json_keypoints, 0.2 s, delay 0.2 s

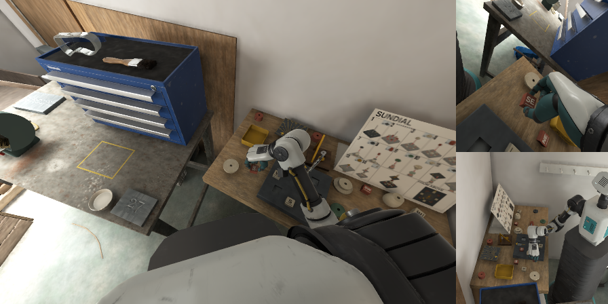R 345 -207 97, 0 -3 -100, 53 85 -2, 15, tips 15 25 124, 16 66 125, 7 44 66, -10 41 59, -21 40 53. Base. Camera 60 -23 679, 55 -14 -82, -25 -97 0
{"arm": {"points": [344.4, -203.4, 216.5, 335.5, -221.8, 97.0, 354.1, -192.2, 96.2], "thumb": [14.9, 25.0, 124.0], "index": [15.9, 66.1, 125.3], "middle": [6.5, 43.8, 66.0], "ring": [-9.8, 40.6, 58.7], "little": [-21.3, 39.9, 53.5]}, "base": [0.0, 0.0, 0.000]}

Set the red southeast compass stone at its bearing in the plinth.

{"arm": {"points": [381.6, -207.7, 275.5, 370.5, -220.1, 156.2, 388.6, -210.2, 155.3], "thumb": [16.3, 44.6, 118.2], "index": [18.1, 47.6, 119.6], "middle": [6.5, 43.8, 63.6], "ring": [-9.8, 41.2, 57.5], "little": [-21.5, 41.3, 51.5]}}
